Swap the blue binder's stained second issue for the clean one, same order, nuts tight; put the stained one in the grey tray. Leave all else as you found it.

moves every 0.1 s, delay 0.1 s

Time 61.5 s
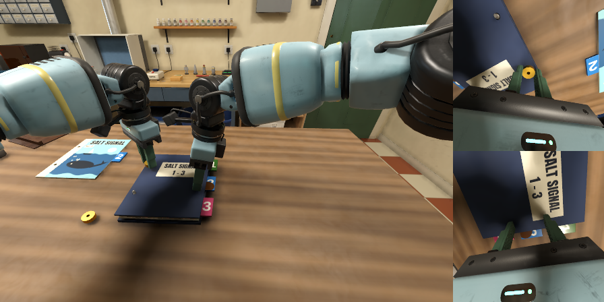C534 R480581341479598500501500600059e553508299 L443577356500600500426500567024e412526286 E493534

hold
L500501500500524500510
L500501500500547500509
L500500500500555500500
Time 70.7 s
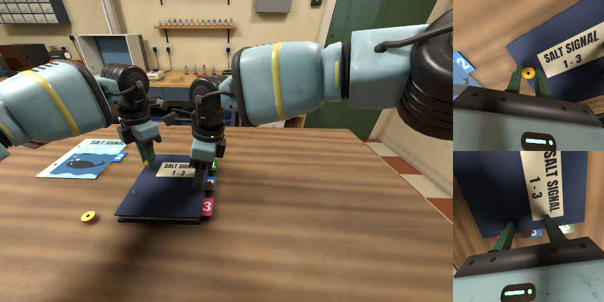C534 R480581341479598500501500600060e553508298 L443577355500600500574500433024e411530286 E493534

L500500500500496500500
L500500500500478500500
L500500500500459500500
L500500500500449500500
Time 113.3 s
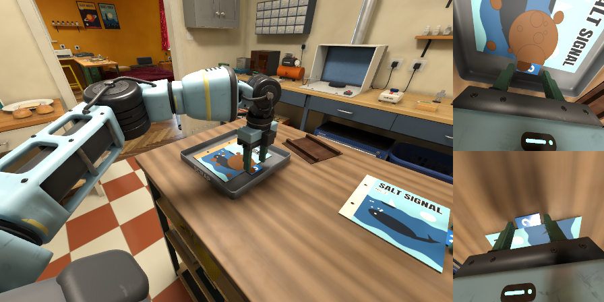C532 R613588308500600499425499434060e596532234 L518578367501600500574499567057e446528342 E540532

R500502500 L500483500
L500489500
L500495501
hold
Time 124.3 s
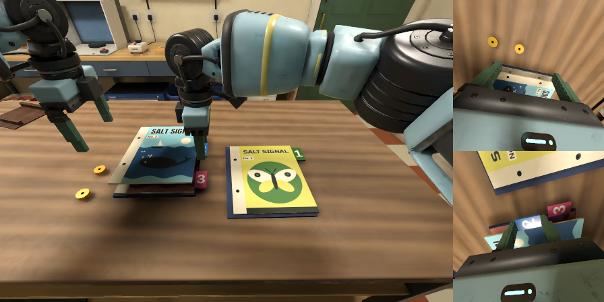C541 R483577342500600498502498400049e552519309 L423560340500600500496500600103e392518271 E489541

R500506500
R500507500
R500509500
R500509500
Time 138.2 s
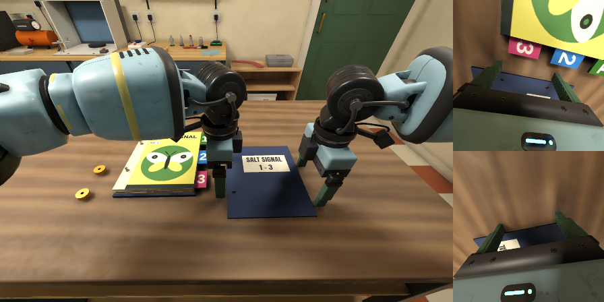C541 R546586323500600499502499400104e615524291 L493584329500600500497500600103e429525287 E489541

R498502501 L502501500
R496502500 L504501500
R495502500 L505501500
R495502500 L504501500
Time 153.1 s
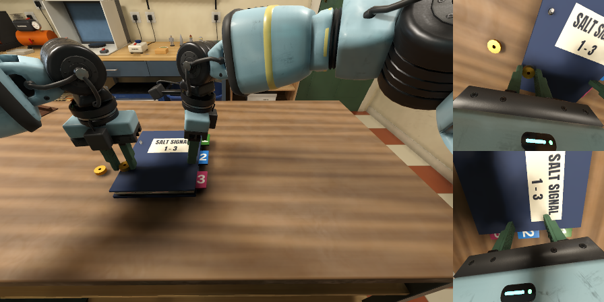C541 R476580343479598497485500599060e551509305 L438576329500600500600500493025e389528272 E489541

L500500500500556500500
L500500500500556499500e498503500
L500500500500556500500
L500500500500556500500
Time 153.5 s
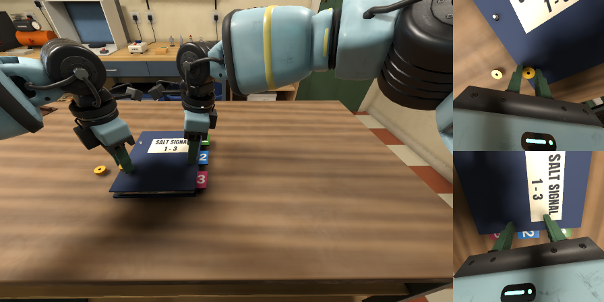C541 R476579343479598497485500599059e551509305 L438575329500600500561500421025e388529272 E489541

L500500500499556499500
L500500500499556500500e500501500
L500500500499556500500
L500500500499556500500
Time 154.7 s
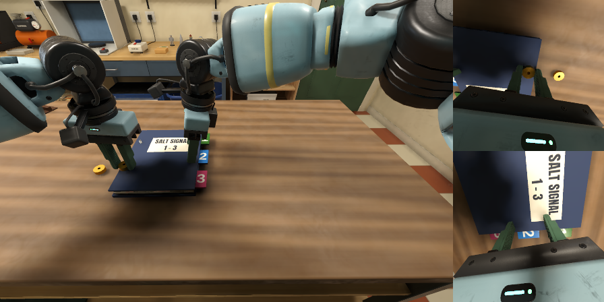C541 R476578343479598497485500599060e551509305 L438574329500600499402500518025e389533272 E489541

L500500501500533500500
hold
L500500501500502500500
hold
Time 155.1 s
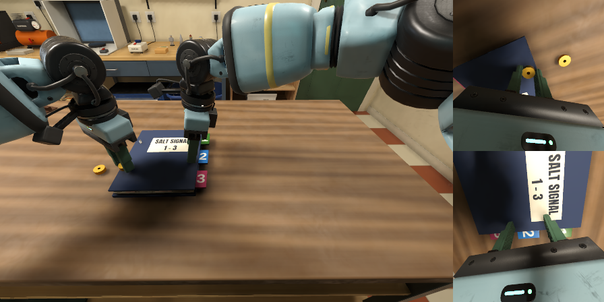C541 R476578343479598497485500599059e551509305 L438574329500600499416500555025e389534273 E489541

hold
L500500501501477499510e498496498
L500500501501453500508
L500500500500444500500
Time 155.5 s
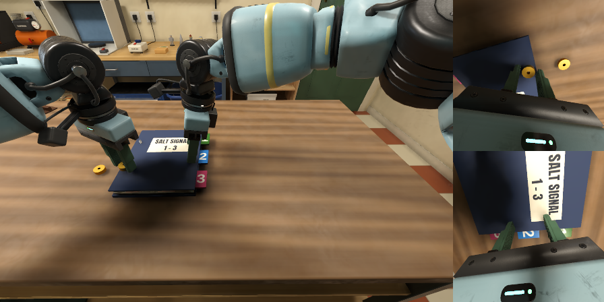C541 R476578343479598497485500599060e551509305 L438574329500600500406500535035e388533272 E489541

L500500500500444500500
L500500500500444500500
L500500500500444500500e500494499
L500500500500445500500
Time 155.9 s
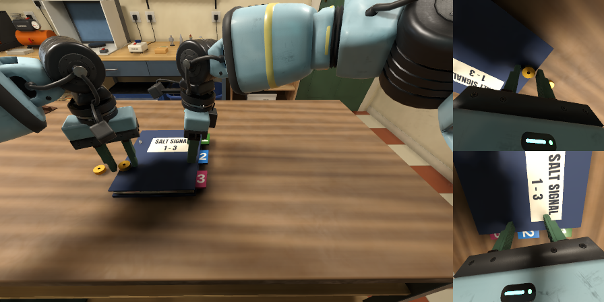C541 R476579343479598497485500599060e551509305 L438575329500600500417500444033e389532272 E489541

L500500500500444500500
L500501500500444500500
L500500500500444500500
L500500500500444500500e499494498
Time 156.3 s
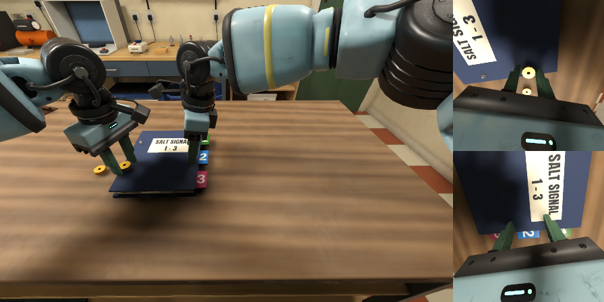C541 R476579343479598497485500599060e551509305 L438575329500600500485500401033e388531272 E489541

L500500500500445500500
L500500500501445500500
L500501500500444500500
L500500501500444500500
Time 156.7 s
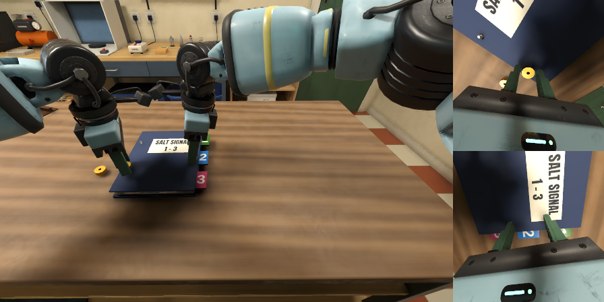C541 R476579343479598497485500599059e551509305 L438575329500600500555500416033e388530272 E489541

L500500500500444501500
L500500500500444501500e501493498
L500501500500444500500
L500500500500445500500
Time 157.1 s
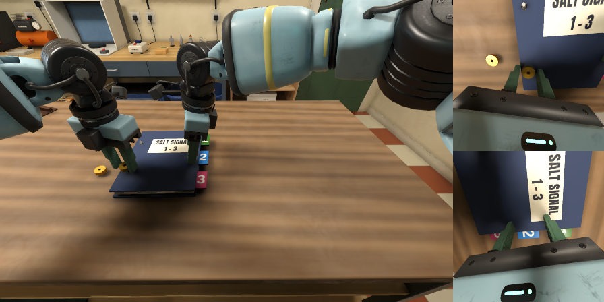C541 R476579343479598497485500599059e551509305 L438575329500600500599500485033e389528272 E489541

L500500500500445500500
L500500501500444500500e500494498
L500500500500444500500
L500500500500445500500
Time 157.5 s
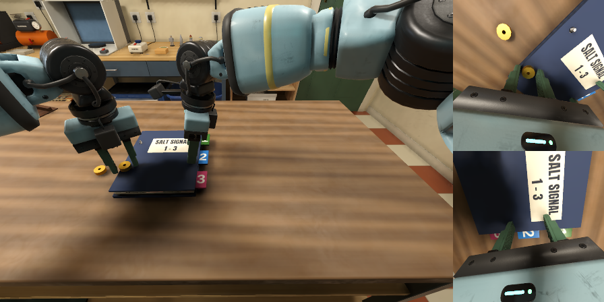C541 R476579343479598497485500599059e551509305 L438575329500600500578500563033e389526271 E489541

L500500500500445500500
L500500500500444501500
L500500500500444501500e501492498
L500500500500444500500
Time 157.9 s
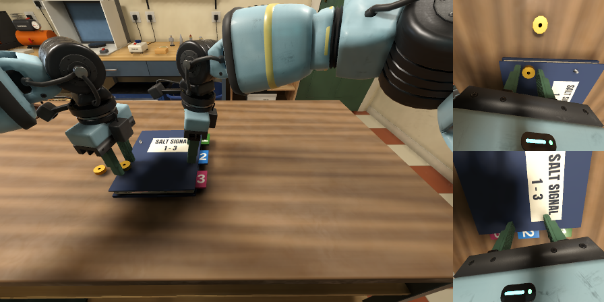C541 R476579343479598497485500599060e551509305 L439575329500600500506500600033e389524271 E489541

L500500500500448500500
L500501500500467500500
hold
L500500500500498500500
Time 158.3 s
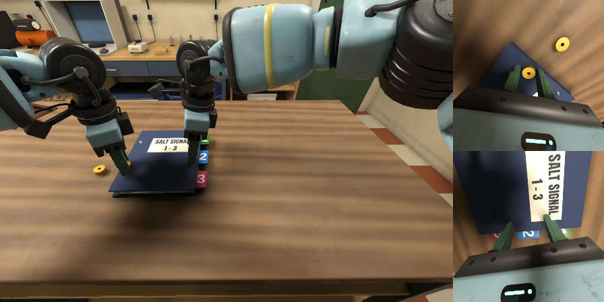C541 R476579343479598497485500599060e551509305 L439575329500600500448500586033e389522270 E489541

L500500500500500500479
hold
L500500501
hold
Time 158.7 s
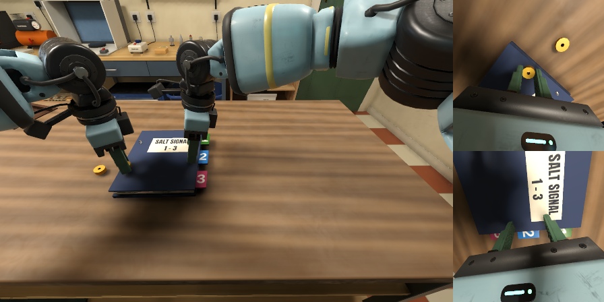C541 R476579343479598497485500599060e551509305 L438575329500600500448500585023e389522270 E489541

L500500500500504500500
L500500500500523500500
L500500500500544500500
L500500500500554500500e500502501
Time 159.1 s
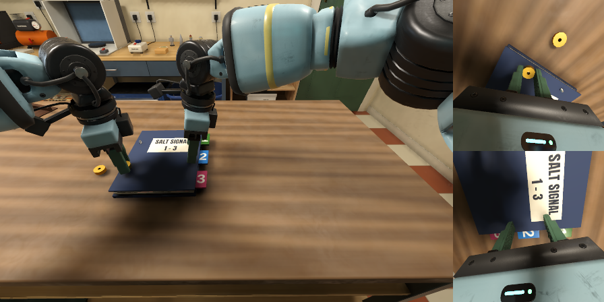C541 R476579343479598497485500599060e551509305 L438575329500600500470500595023e389522270 E489541

L500500500499556500500
L500500500499556500500
L500500500500556500500
L500500500500556500500
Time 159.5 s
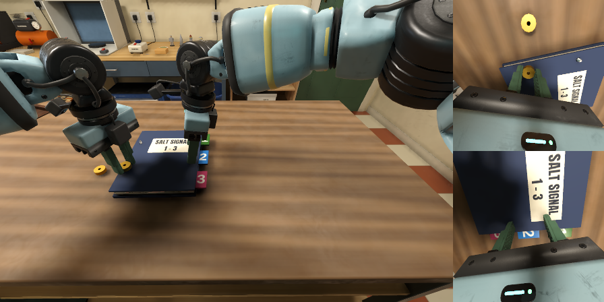C541 R476579343479598497485500599060e551509305 L438575329500600500550500587023e389524271 E489541

L500500500499556500500
L500500500499556500500
L500500500499556500500e499502499
L500500500500557500500
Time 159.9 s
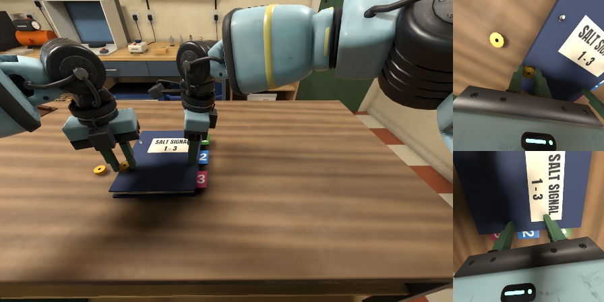C541 R476579343479598497485500599060e551509305 L438575329500600500599500511023e388527271 E489541

L500500500500556500500
L500500500499556500500
L500500500499556500500
L500500500500556500500e499501500
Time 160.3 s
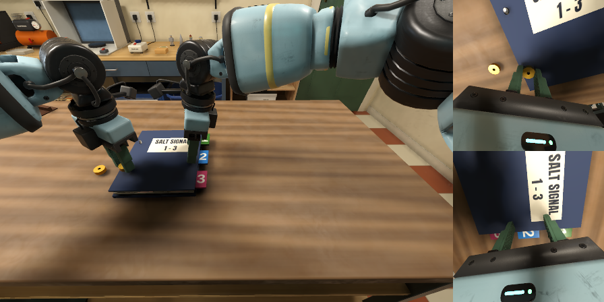C541 R476579343479598497485500599060e551509305 L438575329500600500581500441023e388529271 E489541

L500500500500556500500
L500500500499556500500
L500500500500556500500
L499500500500556500500
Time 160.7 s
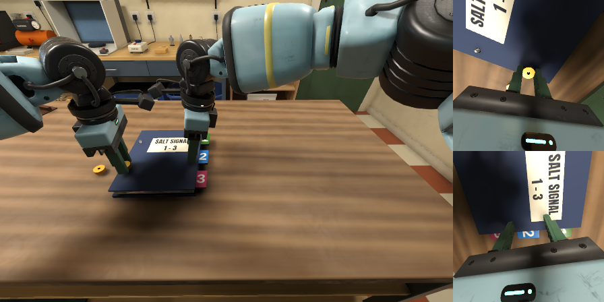C541 R476578343479598497485500599060e551509305 L438575329500600500511500401023e388530272 E489541

L499500500499557500500e500501500
L499500500499556500500
L500500500500556500500
L500500500500556500500
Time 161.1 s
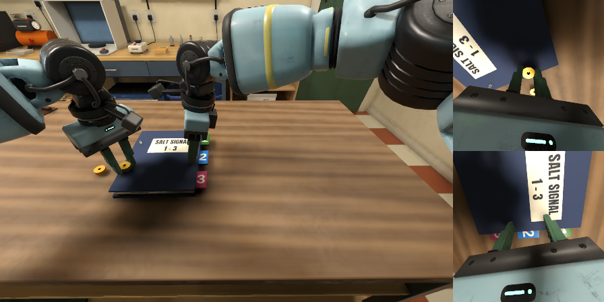C541 R476579343479598497485500599060e551509305 L438575329500600500433500425023e388532272 E489541

L500500500499557500500
L500500500499556500500
L500500500500556500500e500500500
L500500500500556500500
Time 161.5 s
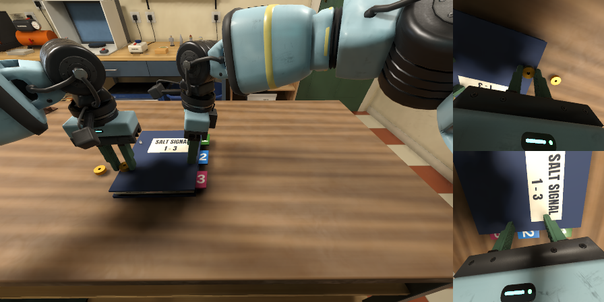C541 R476579343479598497485500599060e551509305 L438575329500600500400500500023e388534272 E489541

L500500500500552500500
L500500500500533500500
hold
hold
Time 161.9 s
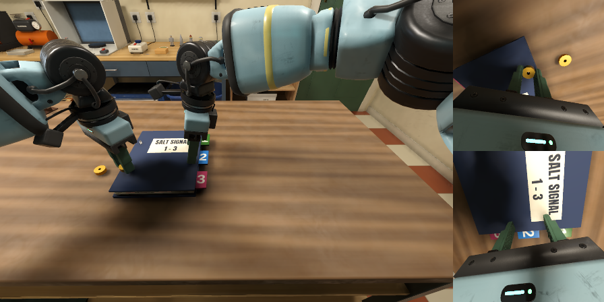C541 R476579343479598497485500599060e551509305 L438575329500600500418500557023e388534272 E489541

hold
L500500500500477500510
L500500500500453500500
L500500500500445500500e500494499
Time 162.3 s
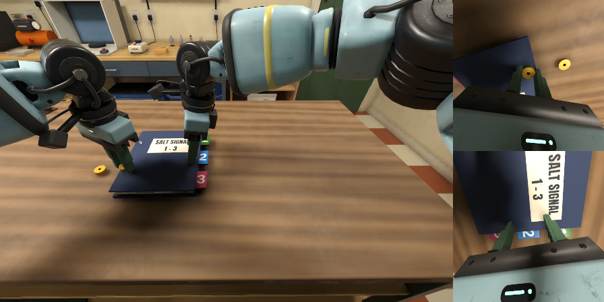C541 R476579343479598497485500599060e551509305 L438575329500600500407500537031e388534272 E489541

L500500501500444500500
L500500501500444500500
L500502500500444500500
L500501500500444500500
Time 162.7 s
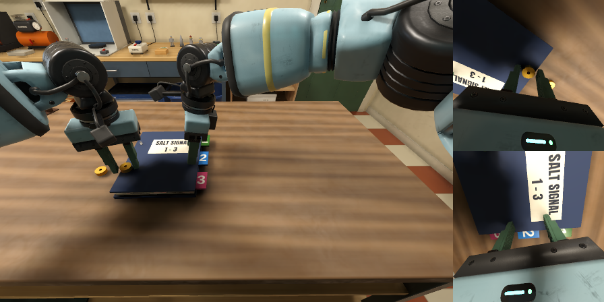C541 R476580343479598497485500599060e551510305 L438576329500600500415500447033e388534272 E489541

L500500500500444500500e499496499
Re499500499 L500500500500444500500
L499499500500444500500
L500498501501444500500
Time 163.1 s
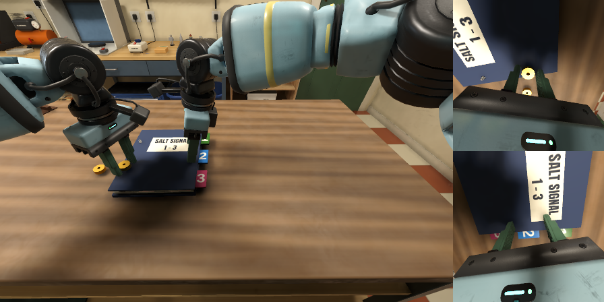C541 R476579343480598496485500599060e551509305 L438575329500600500473500404033e388531272 E489541

L500502500500444500500
L500500500500444500500
L500500500500444500500
L500500500500444500500
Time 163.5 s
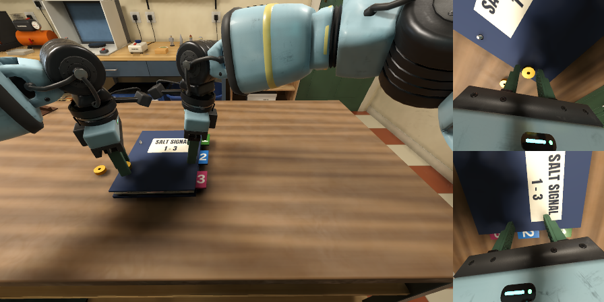C541 R476579343479598497485500599060e551509305 L438575329500600500553500415033e388530272 E489541

L500500501500444500500e500494500
L500500501500444501500
L500500500500444501500
L500501500500444500500
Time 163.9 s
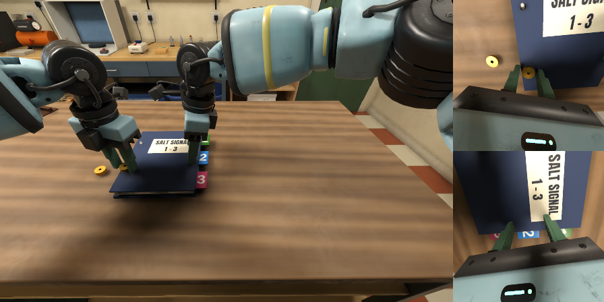C541 R476580343479598497485500599060e551509305 L438576329500600500599500483033e388529272 E489541

L500500500500444500500e500493498
L500500500500443500500
L500500500500444500500
L500500500500444500500
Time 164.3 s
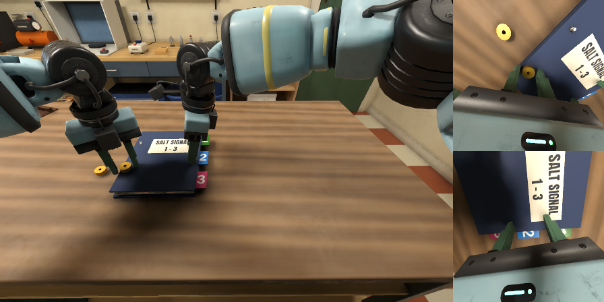C541 R476580343479598497485500599060e551509305 L438576329500600500579500562033e388527271 E489541

L500500501500444501500
L500500501500444501500e502492499
L500500500500444500500
L500500500500444500500
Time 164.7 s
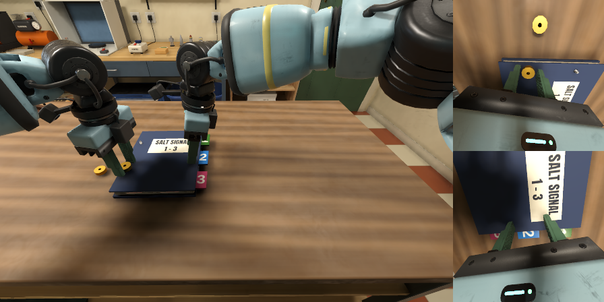C541 R476579343479598497485500599059e551509305 L438575329500600500496500600033e389523271 E489541

L500500500500448500500
L500500500500467500500
hold
hold
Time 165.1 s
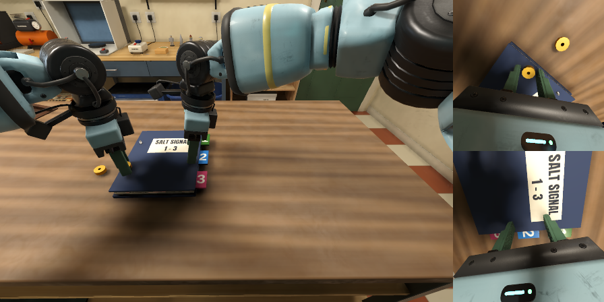C541 R476579343479598497485500599059e551509305 L438575329500600500449500586033e389522270 E489541

L500500501500500500479
hold
hold
hold
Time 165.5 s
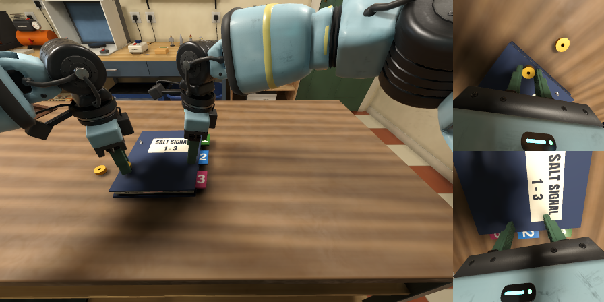C541 R476579343479598497485500599059e551509305 L438575329500600500448500586024e389522270 E489541

L500500500500504500500
L500500500500524500500
L500501500500544500500
L500501500500554500500e499503500
